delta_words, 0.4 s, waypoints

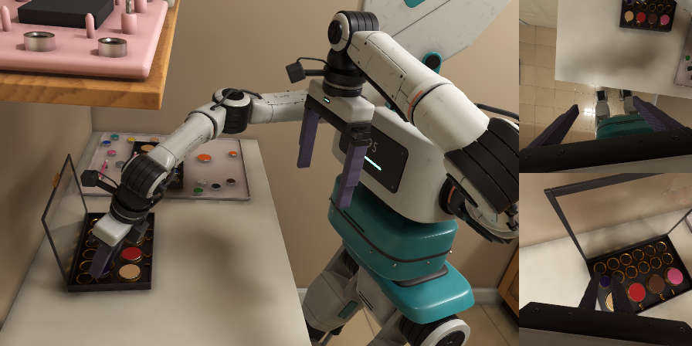R -249 640 702, -37 92 12, 31 0 95, 25. L 158 390 699, 0 100 0, -40 0 92, 128. Base. Camera 683, 6 49 87, 99 -11 0

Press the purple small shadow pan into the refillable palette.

R down 16 close 25 L right 0 B500500500
